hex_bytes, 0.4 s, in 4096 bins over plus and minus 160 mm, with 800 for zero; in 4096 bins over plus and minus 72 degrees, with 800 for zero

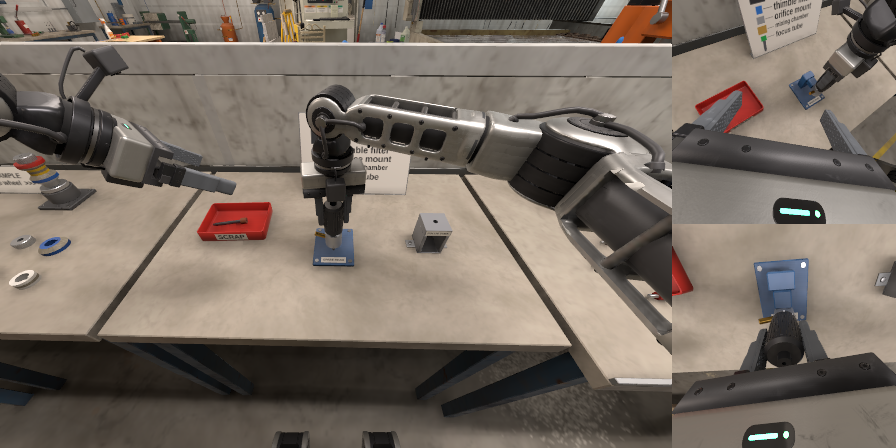R -6 324 345, 0 100 0, 99 0 14, 42. L -207 196 317, 51 67 53, 72 0 -69, 110. Base. Head 0 45. Camera 453, 0 71 71, 100 0 0

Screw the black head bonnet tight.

8027FA802804800DBAFD3800800800800800800000800800800800800
